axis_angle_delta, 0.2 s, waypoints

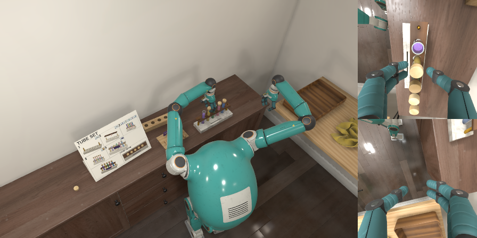R 302 -495 1038, 1 0 -100, 100 0 1, 38, tips 0 -28 145, 12 27 146, -12 27 147. L 485 -160 966, -1 -7 -100, 97 22 -2, 37, tips 0 27 145, 12 -26 146, -12 -27 147. Base. Camera -608 517 2382, 59 -24 -77, -36 -93 2

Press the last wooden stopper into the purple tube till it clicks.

right position: 0.0 0.0 0.0; gripper: 3.8; thumb: 0.0 0.0 0.0; index: 0.0 0.1 0.0; middle: 0.0 0.0 0.0
left position: -0.1 0.5 1.4; gripper: 4.1; thumb: 0.0 0.2 0.0; index: 0.0 -0.3 0.0; middle: 0.0 -0.2 0.0
